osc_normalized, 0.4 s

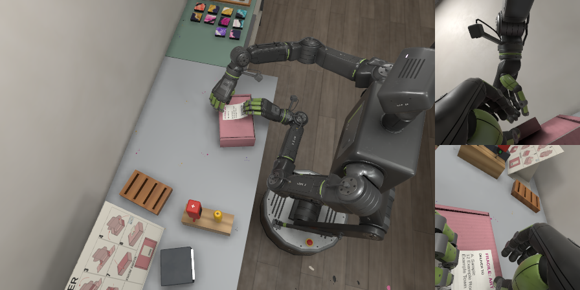R 569 -48 975, 4 3 -100, 21 98 4, 31, tips 15 24 124, 21 70 125, 4 70 126, -13 71 122, -27 73 109. L 477 -84 969, 89 17 -42, -40 -13 -91, 20, tips 15 -29 124, 21 -63 125, 4 -64 126, -13 -65 121, -27 -66 109. Base. Camera 311 582 2025, 18 -39 -90, -91 -40 -1

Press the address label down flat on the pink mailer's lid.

[-0.079, -0.042, -0.166, 0.000, 0.000, 0.000, 0.34, 0.000, 0.000, 0.000, 0.000, 0.000, 0.000, 0.000, 0.000, 0.000, 0.000, 0.000, 0.000, 0.000, 0.000, 0.000, -0.003, 0.000, 0.000, 0.000, 0.000, 0.000, 0.58, 0.000, 0.000, 0.000, 0.000, 0.000, 0.000, 0.000, 0.000, 0.000, 0.000, 0.000, 0.000, 0.000, 0.000, 0.000, 0.000, 0.000, 0.000]
